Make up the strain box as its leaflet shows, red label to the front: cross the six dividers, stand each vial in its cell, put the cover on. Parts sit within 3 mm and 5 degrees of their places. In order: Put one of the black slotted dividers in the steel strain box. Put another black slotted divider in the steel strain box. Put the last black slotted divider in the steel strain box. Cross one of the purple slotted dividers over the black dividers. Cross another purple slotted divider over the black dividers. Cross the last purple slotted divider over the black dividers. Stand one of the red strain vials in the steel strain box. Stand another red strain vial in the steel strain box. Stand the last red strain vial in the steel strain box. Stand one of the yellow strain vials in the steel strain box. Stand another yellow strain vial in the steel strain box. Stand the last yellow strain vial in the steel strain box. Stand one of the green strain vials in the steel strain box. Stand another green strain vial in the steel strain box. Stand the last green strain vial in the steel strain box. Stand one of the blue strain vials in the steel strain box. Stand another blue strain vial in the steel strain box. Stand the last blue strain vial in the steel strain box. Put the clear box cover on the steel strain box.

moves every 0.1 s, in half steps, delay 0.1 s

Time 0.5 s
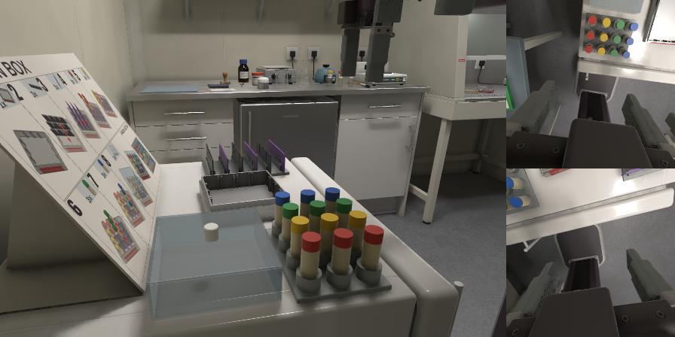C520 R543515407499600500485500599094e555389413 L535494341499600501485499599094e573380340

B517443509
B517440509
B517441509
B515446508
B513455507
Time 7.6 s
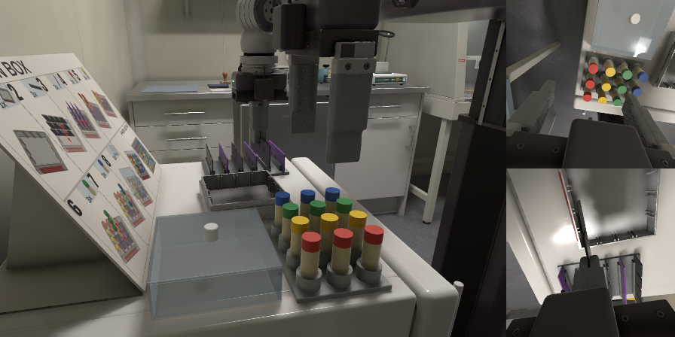C520 R500546402499600501403499476001e524425420 L514523328500600500480500598094e543405344

R497522448497498499500
R498530478
R500526496
R502514499
hold
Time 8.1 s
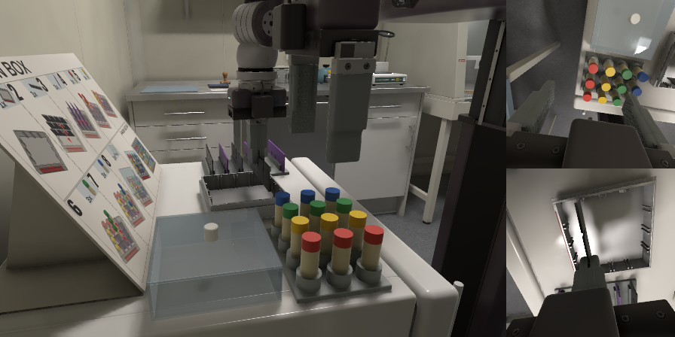C520 R499552395500600500403500475001e525433416 L514523328500600500480500598094e543405344

hold
hold
hold
R500504504
R500510504498500501500
R502512503
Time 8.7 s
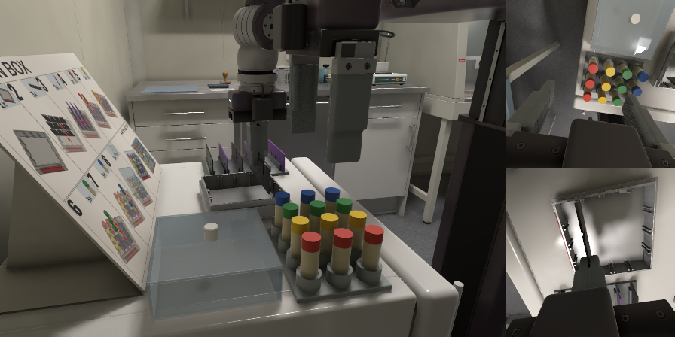C520 R499553395500600500403499475001e525433416 L514523328500600500480500598094e544405344

R501510502
R501508502
R501506502
hold
hold
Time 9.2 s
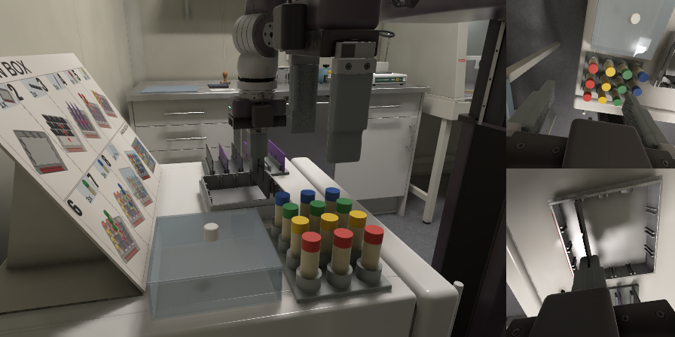C520 R499555395499600499403499475001e525436416 L514523328500600500480500598094e544405344

hold
R501508502
R501516502
R502522503
R501520502
R501518502
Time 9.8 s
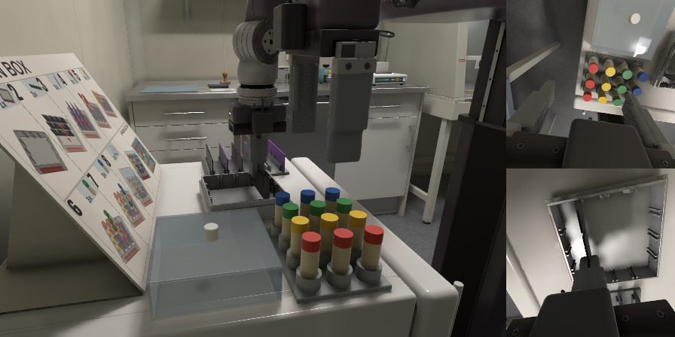C520 R499559395499600499403499475002e525440416 L514523328500600500480500598094e544405344

R501512502
R501508502
R501504502
R501502502
hold
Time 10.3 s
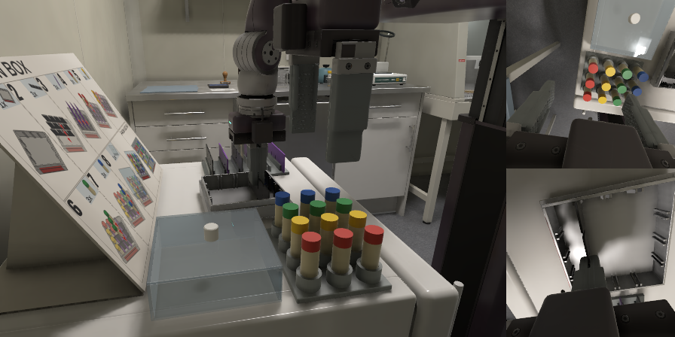C520 R499562395499600499403499475002e525443416 L514523328500600500480500598094e544405344

hold
R501500502500500500521
hold
hold
hold
R502488503
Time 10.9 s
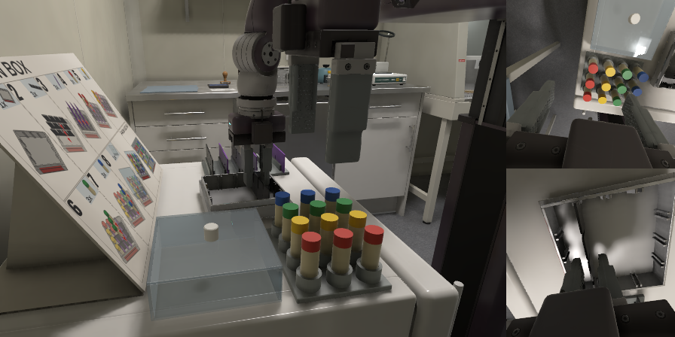C520 R499562395499600499403499475023e525443416 L514523328500600500480500598094e544405344

R502474503
R500458504
R501444509
R496450528
R488470554
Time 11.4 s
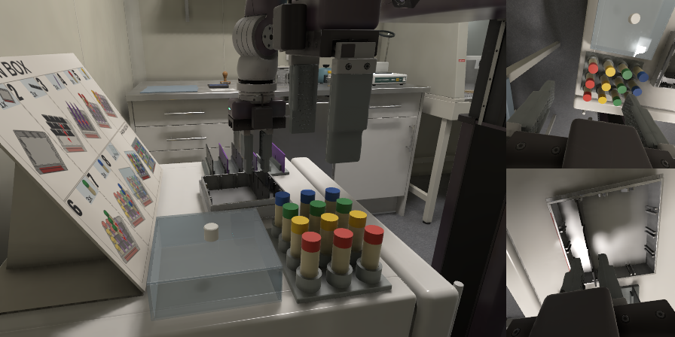C520 R499553396499600499403499475023e524432418 L514523328500600500480500598094e543405344

R479488581
R472496601500502500500
R469498615
R468498617502502499500
R472498608
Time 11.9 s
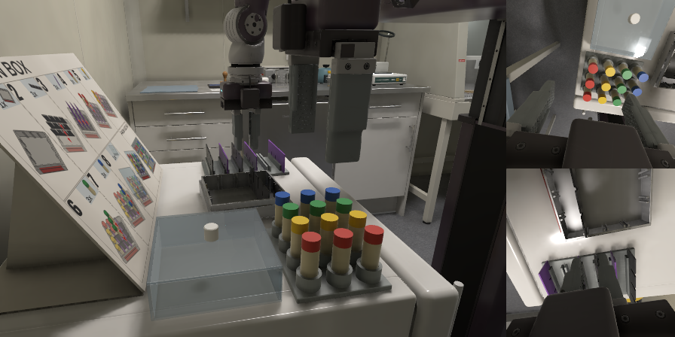C520 R492550420499600499403499476023e515428434 L514523328500600500480500598094e544405343

R477502593
R482512567501502502500
R491524538
R499524517
hold
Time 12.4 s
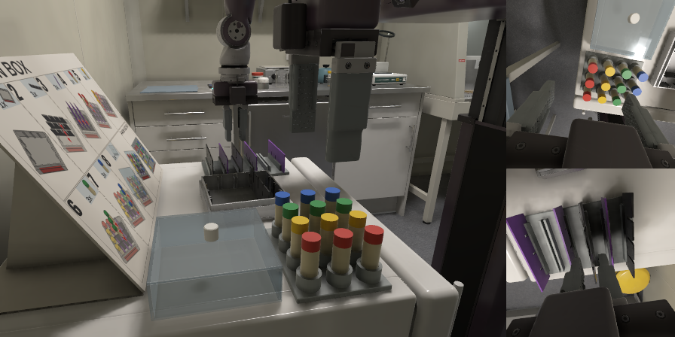C520 R487554438499600499403499477023e511431445 L514523329500600500480500598094e544405343

hold
hold
R501510502
R501520502
R503524501
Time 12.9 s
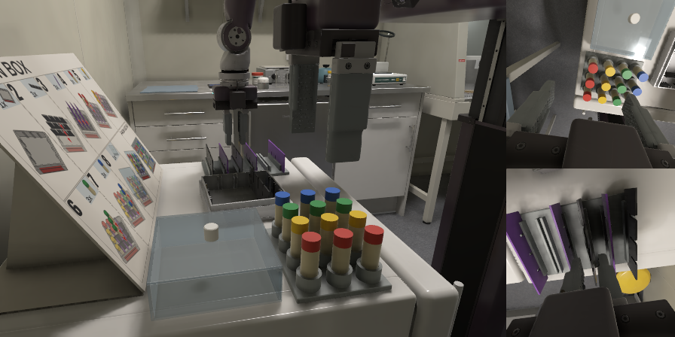C520 R487556438499600500403499477023e511434445 L514523328500600500480500598094e544405343

R502522499500500500500
R500516500
R501510502
hold
hold
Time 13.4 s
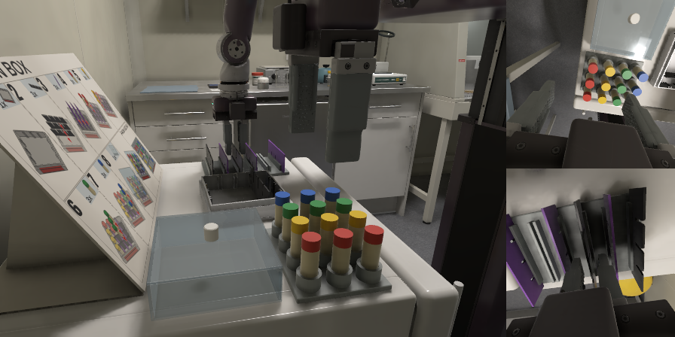C520 R487561438499600500403499477023e510438445 L514523328500600500480500598094e544405344

hold
R500498500500500500478
hold
hold
hold
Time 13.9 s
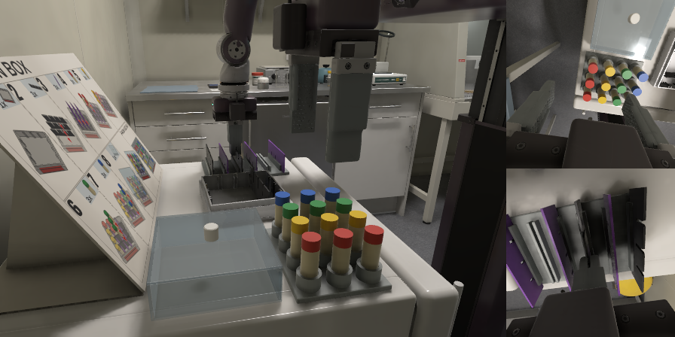C520 R487561438500600500403499477002e510438445 L514523328500600500480500598094e544405343

hold
hold
R503484501
R503466501
R503444498
R503430489
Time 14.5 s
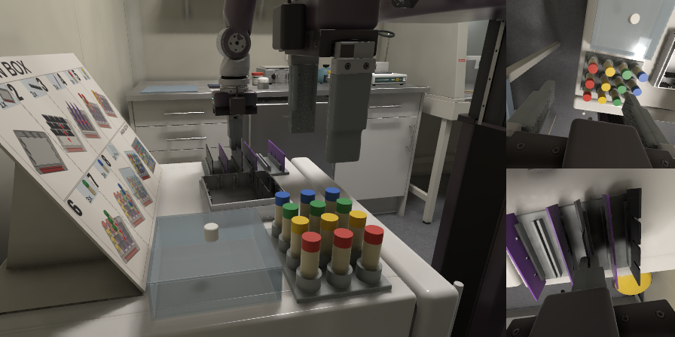C520 R487555438499600500403499477002e511431445 L514523328500600500480500598094e544405343

R507440461
R510462431
R513484401500498500500
R513494382
R516498376500498500500
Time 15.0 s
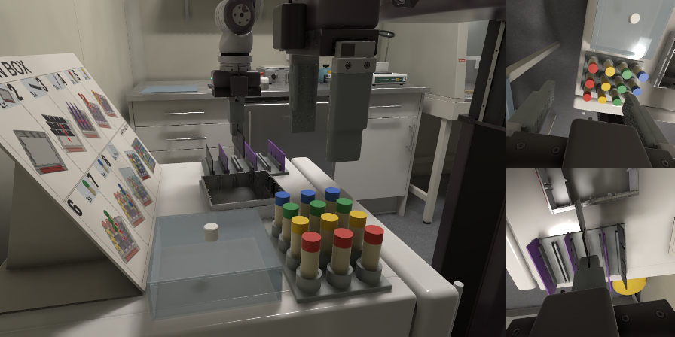C520 R489546421499600500403499477001e515425436 L514523328500600500480500598094e544405344

R513500380500498500500
R513506398
R512514423
R506526456
R502534485
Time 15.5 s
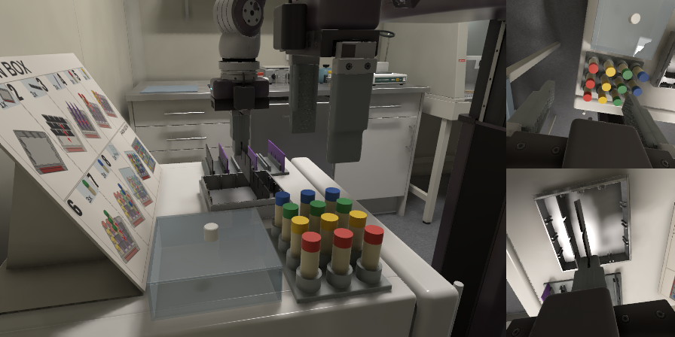C520 R491549394499600501403499476001e524434418 L514523328500600500480500598094e543405344

R501526497
R501512502
R501502502
hold
hold
hold
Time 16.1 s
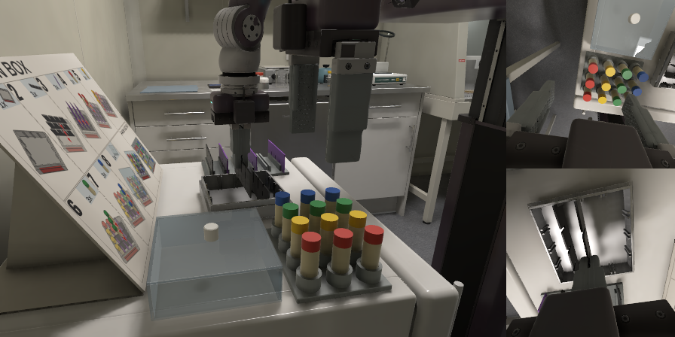C520 R491553393499600500403499476001e524438418 L514523328500600500480500598094e544405344

R502502503497498499500
R502504503
R502506503
R501506502
R501506502
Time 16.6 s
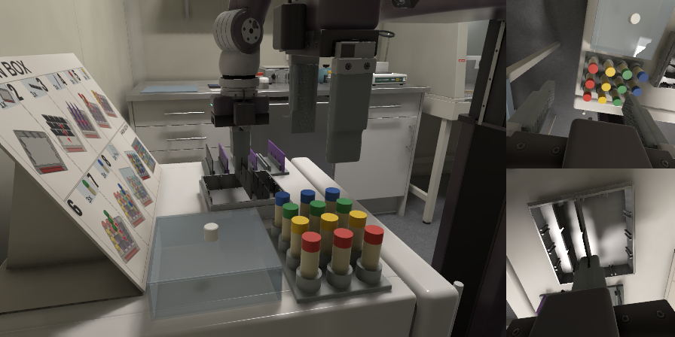C520 R491554393500600499403499475001e523439418 L514523328500600500480500598094e544405344

R501506502
hold
hold
hold
R501508502
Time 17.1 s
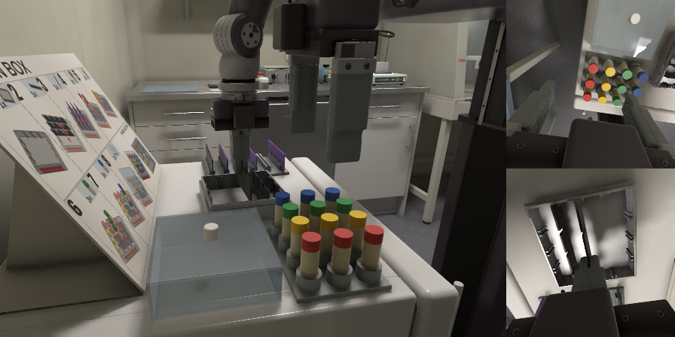C520 R491555393499600499403499475001e523441418 L514523328500600500480500598094e544405344

R501516502
R501522502
R501520502
R501518502
R501512502
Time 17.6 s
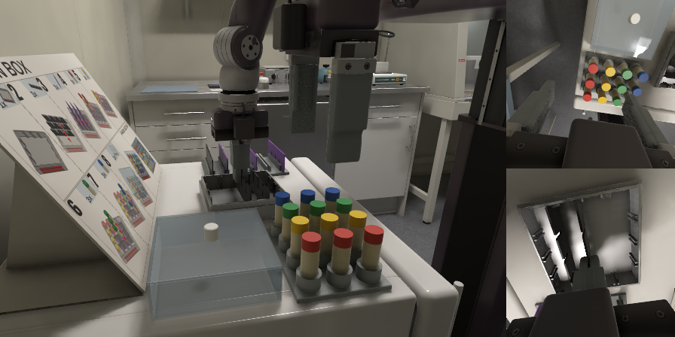C520 R491561393500600499403499475002e523446418 L514523328500600500480500598094e544405344

R501508502
hold
R501500502
hold
hold
R501500502500500500521
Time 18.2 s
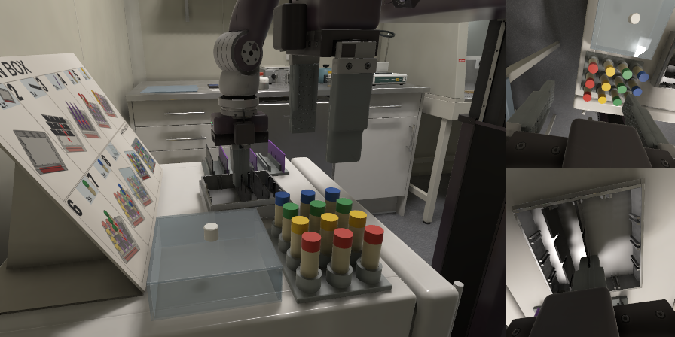C520 R491562393499600499403499475002e524448418 L514523328500600500480500598094e543405344

hold
hold
hold
R502490503
R502474503
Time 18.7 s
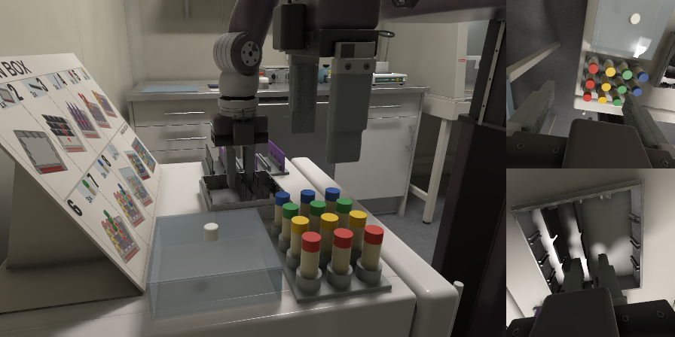C520 R491562393499600500403499475023e524448418 L514523328500600500480500598094e544405344

R500456504
R499444510
R489450528
R477470551
R465488577
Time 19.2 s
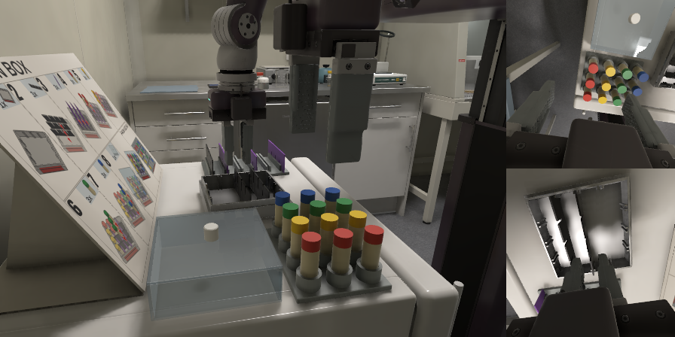C520 R489551399499600499403499475023e521436422 L514523328500600500480499598094e543405344

R456494597500502500500
R449496608
R449498613500502500500
R453498603
R460502588
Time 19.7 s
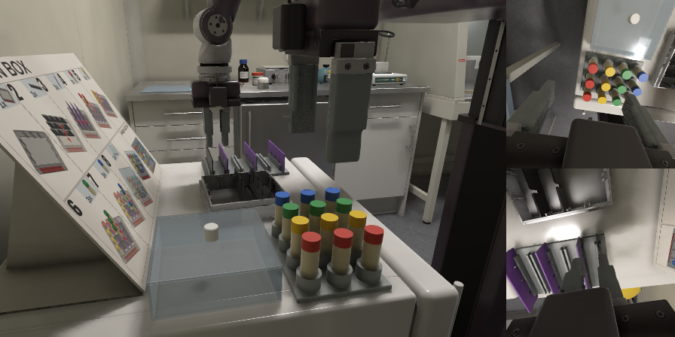C520 R476550426500600499403499476023e512434440 L514523328500600500480500598094e544405343

R470510563
R484522535
R496524516
hold
hold
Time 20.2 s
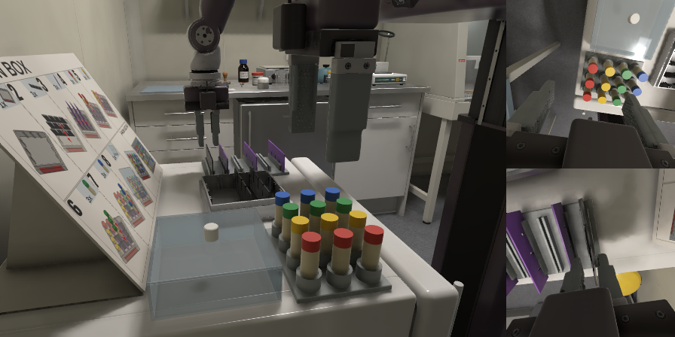C520 R471555435500600499403499477023e510439446 L514523328500600500480500598094e544405343

hold
hold
R500508500500502500500
R500518500503504501500
R502524499
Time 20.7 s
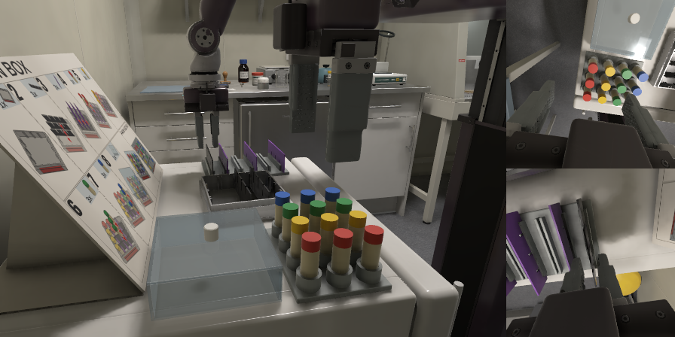C520 R471557435500600500402500478023e510442445 L514523328500600500480500598094e544405344

R500522500
R503518501
R501510502
hold
hold
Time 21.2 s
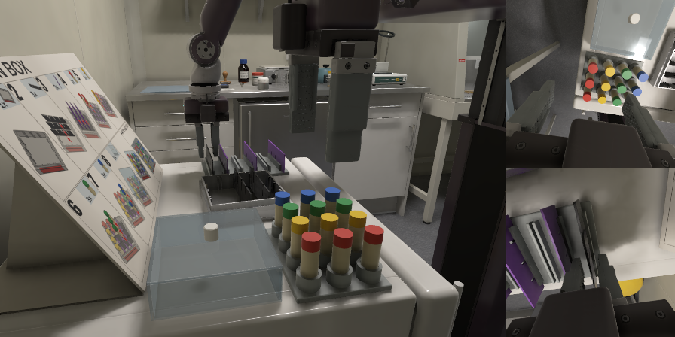C520 R471561435499600501402499478023e510446445 L514523328500600500480500598094e544405344

R501498502498500501478
hold
R503498501500500500500
hold
hold
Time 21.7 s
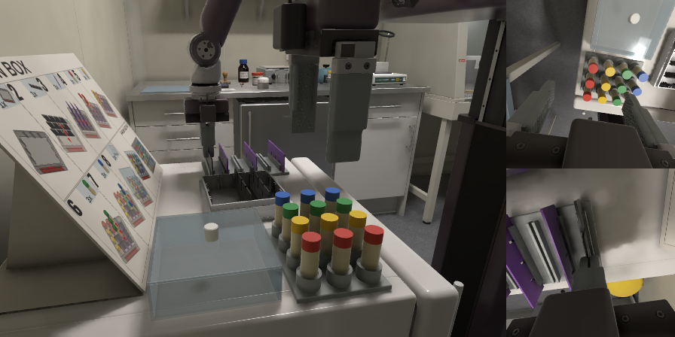C520 R471561435499600500402499478002e510446445 L514523328500600500480500598094e544405344

hold
R501484502
R501466502
R503442498
R507430489
R514440461
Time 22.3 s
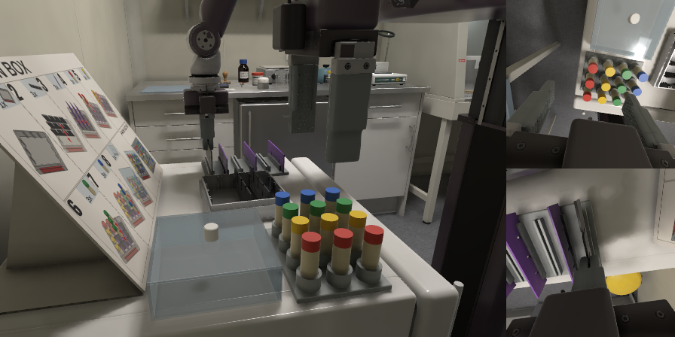C520 R471553434499600500402499478002e510435445 L514523328500600500480500598094e544405344

R522462433
R531484404502498499500
R535494388
R536498382500498500500
R535500385
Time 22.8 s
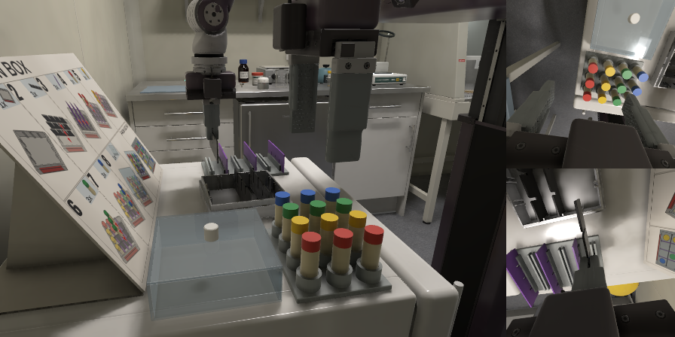C520 R478546412499600501403499477001e517433428 L514523328500600500480500598094e544405344

R532506403497498499500
R525514426
R515526458
R505534485
R502526499
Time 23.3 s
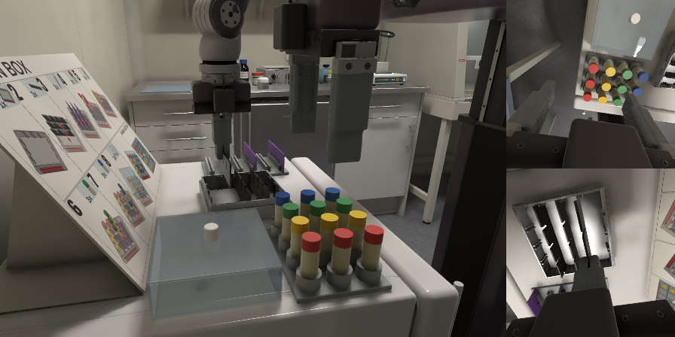C520 R484550391499600501403499476001e523443419 L514523328500600500480500598094e543405344

R501512502
hold
hold
hold
hold
R500500504500498500500
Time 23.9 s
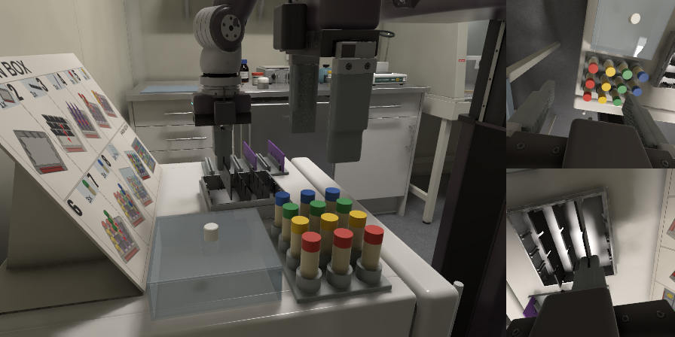C520 R484553391499600500403499476001e523444419 L514523328500600500480500598094e544405344

R501504506
R501506506
R502506503
R501506502
R503508501
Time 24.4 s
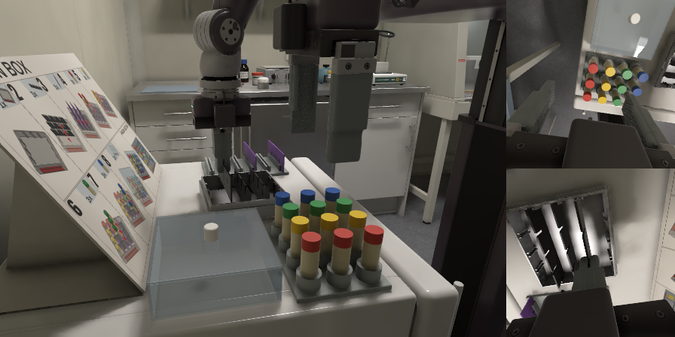C520 R483554392499600500403499475002e522445420 L514523328500600500480500598094e544405344

hold
hold
hold
R502506503
R502516503
R502522503
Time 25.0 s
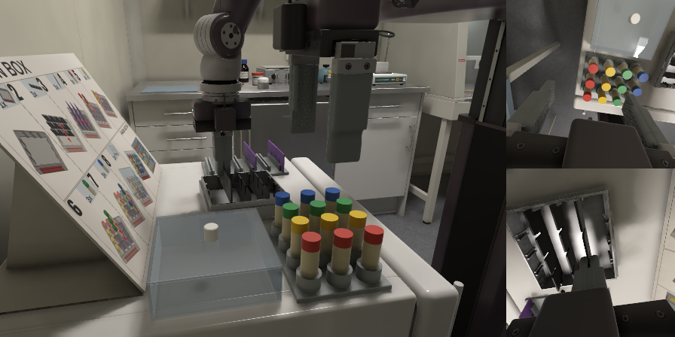C520 R484557392499600500403499475001e523449420 L514523328500600500480500598094e544405344

R501520502500500500500
R501516502
R501514502
R501510502
hold
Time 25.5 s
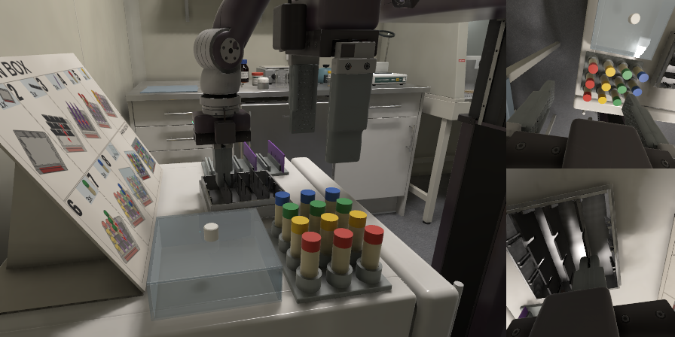C520 R483562392499600501403500475002e523455420 L514523328500600500480500598094e544405344

R502500503
hold
hold
R501500502500500500521
hold
hold
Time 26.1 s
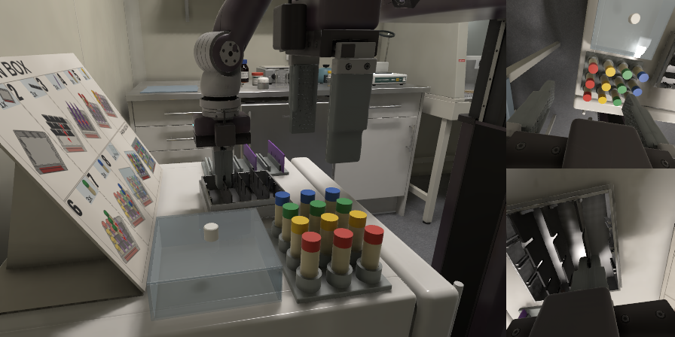C520 R483562392499600500403499475019e523455420 L514523328500600500480500598094e543405343

hold
R502488503
R502474503
R503456505
R506442510
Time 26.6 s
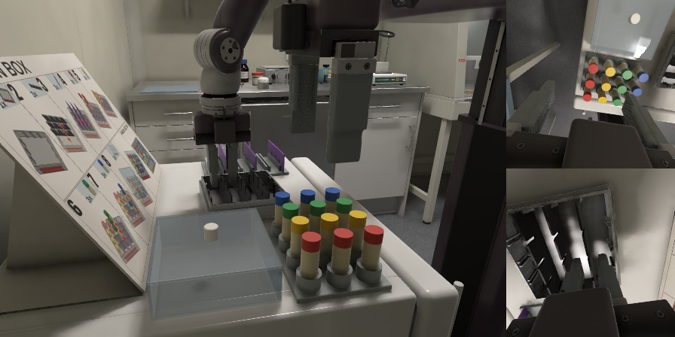C520 R483559392499600500403499475023e523449420 L514523328500600500480500598094e544405343

R515448528
R528470553
R540488577
R549496596
R556498608502502499500e481452537 Le499502503
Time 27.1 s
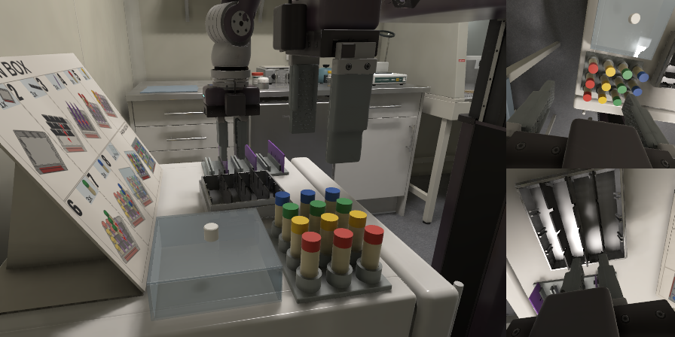C520 R488551401499600500403499475023e521435423 L514523328500600500480500598094e544405344

R559498612
R556500608
R554502605
R548500598500502500500e494490560 Le499500498
R543502586
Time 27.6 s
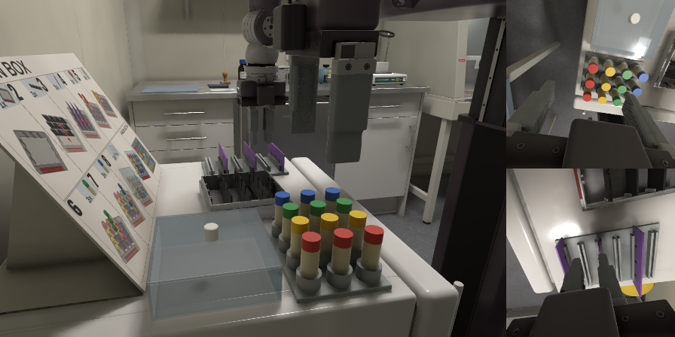C520 R503551429499600500403499476023e516425435 L514523328500600500480500598094e544405344

R536510567
R522520540
R510524520
R501514506
Re529510508
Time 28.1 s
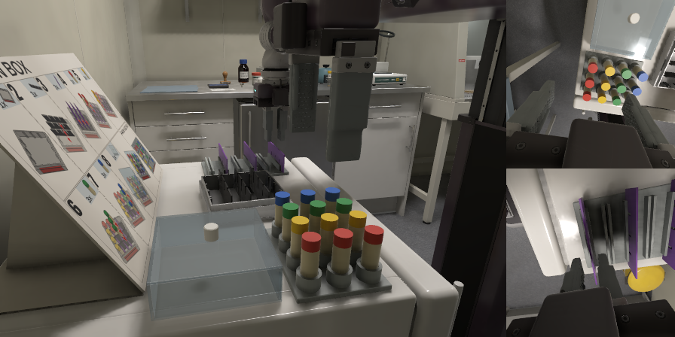C520 R510555444499600500403499477023e517428446 L514523329500600500480500598094e544405344

Re527504507
Re529504508
hold
hold
R502508499500502500500
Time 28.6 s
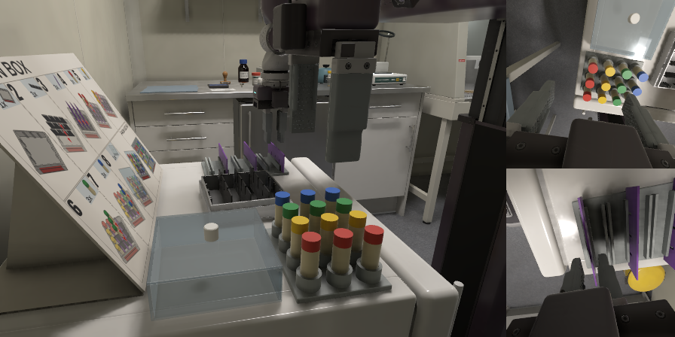C520 R510555444499600500403499477023e517428446 L514523328500600500480500598094e544405344

R501516497
R501516497500502500500
R500514500
R501512502
R503508501
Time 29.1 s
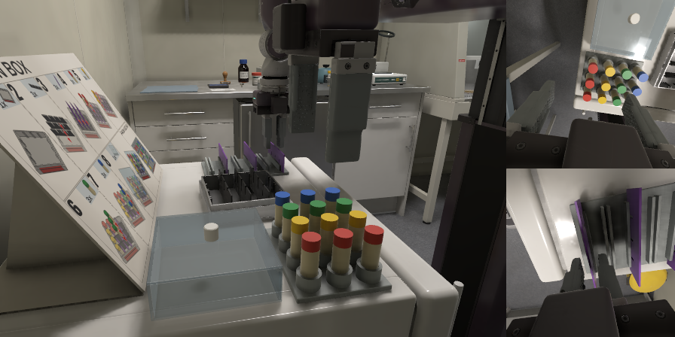C520 R510559443499600500402499478023e517432445 L514523328500600500480500598094e544405344

hold
hold
R501500502500500500478
hold
hold
